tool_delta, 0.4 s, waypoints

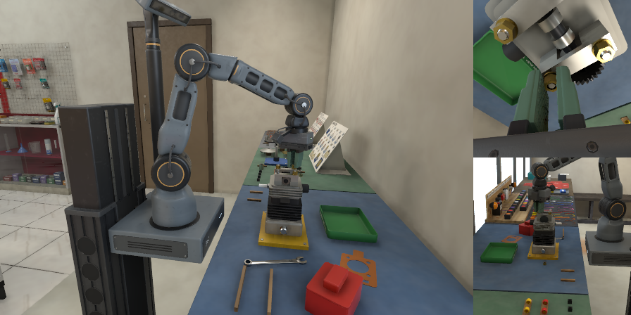R 192 225 816, 0 100 -1, -82 1 58, 13. Base. Camera 456, 0 25 97, 100 -1 0

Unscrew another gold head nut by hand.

R500500500500500486487 B500500500
